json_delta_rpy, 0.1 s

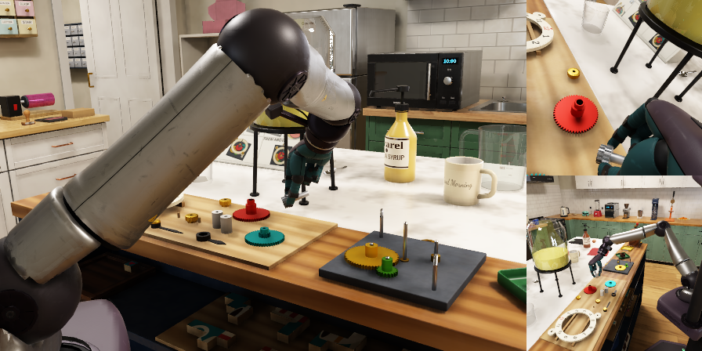R 478 386 64, -27 4 -96, 17 99 0, 9, tips 15 28 124, 15 61 126, 7 44 63, -10 41 57, -21 40 51. Base. Camera 187 -543 359, 24 94 -25, 97 -26 -3

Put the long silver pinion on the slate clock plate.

{"arm": {"position": {"x": -0.6, "y": -0.7, "z": -0.1}, "rotation": {"roll": -0.9, "pitch": -5.2, "yaw": 0.0}, "grip": 0.00, "middle": {"middle_x": 0.1, "middle_y": 1.0, "middle_z": -0.8}, "ring": {"ring_x": -0.1, "ring_y": 1.1, "ring_z": -1.0}, "little": {"little_x": -0.4, "little_y": 0.9, "little_z": -0.8}}}
